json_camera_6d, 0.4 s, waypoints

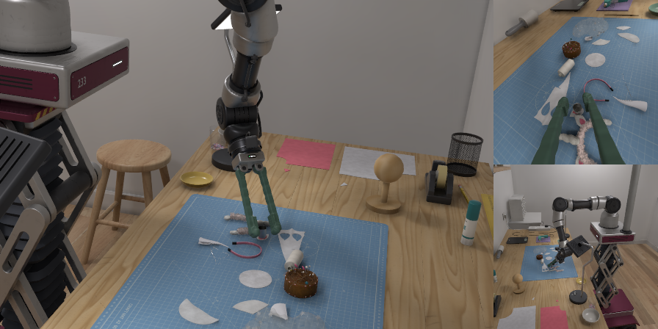R 36 128 1319, 22 92 -31, -92 9 -38, 29. Camera 640, 7 -93 -37
{"arm": {"position": [0.036, 0.128, 1.319], "rotation": [0.325, -0.370, -0.870, -0.919, 0.094, -0.384], "gripper": 0.029}}

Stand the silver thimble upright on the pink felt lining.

{"arm": {"position": [0.035, 0.109, 1.318], "rotation": [0.326, -0.378, -0.867, -0.918, 0.092, -0.385], "gripper": 0.037}}
